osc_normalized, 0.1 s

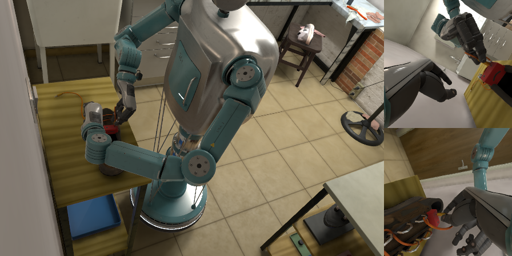R 390 78 185, 54 17 -83, -16 98 9, 0, tips 14 39 124, 16 57 125, 6 45 65. L 483 62 206, 19 -63 -75, 27 77 -58, 7, tips 15 -31 124, 15 -62 125, 7 -44 74. Base. Camera 604 781 1010, -42 -54 -73, -89 38 23

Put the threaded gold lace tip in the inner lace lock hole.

[0.000, 0.000, 0.000, 0.000, 0.000, 0.000, 0.89, -0.001, -0.012, 0.000, -0.003, 0.012, 0.001, -0.001, 0.006, 0.010, 0.000, 0.000, 0.000, 0.000, 0.000, 0.000, 0.86, 0.000, 0.000, 0.000, 0.000, 0.000, 0.000, 0.000, 0.000, 0.000, 0.000, 0.000, 0.000]
